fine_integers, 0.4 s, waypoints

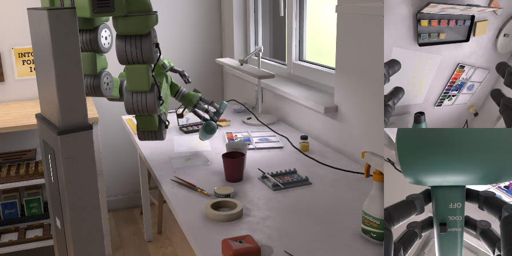R 491 15 153, 63 -54 -56, 27 82 -50, 29, tips 19 -22 146, 18 23 146, -18 23 146, -18 -22 146. L 517 381 208, 43 -27 -86, 89 -3 45, 109, tips 19 63 147, 18 -62 147, -18 -63 146, -18 63 147. Base. Camera -527 -1574 649, 48 84 -27, 86 -51 -5
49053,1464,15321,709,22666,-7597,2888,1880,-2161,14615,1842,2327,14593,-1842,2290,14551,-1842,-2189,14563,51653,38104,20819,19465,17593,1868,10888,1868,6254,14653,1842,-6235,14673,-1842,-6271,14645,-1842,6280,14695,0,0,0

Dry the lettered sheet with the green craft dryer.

48221,-30,15356,694,22661,-7627,1424,1889,1022,13116,1742,-2387,11692,-1942,-2403,11549,-1942,2319,11662,51643,38118,20821,19466,17594,1877,10903,1863,6268,14649,1842,-6269,14666,-1842,-6255,14625,-1842,6311,14689,-18,-21,3
